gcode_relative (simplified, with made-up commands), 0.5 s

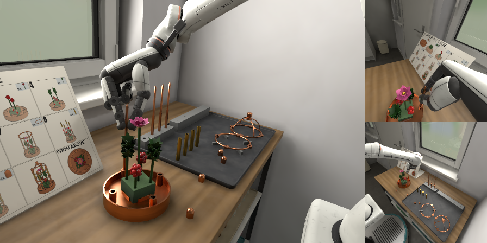R 616 55 176, -29 31 -90, 77 64 -3, 0, tips 22 47 177, 24 71 178, 9 64 88, -14 61 79, -31 60 72. Base. Camera 228 486 412, 44 -82 -36, -86 -50 11

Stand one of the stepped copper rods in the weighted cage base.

G91 G1 X16.2 Y-17.8 Z2.8 A0.0 B0.0 C0.0 S20.2
M100 (thumb) -0.4 -16.0 -0.1
M100 (index) -2.2 19.3 -1.5
M100 (middle) 0.0 -0.2 7.5
M100 (ring) 0.2 -4.3 5.3
M100 (little) -0.5 -2.0 3.8
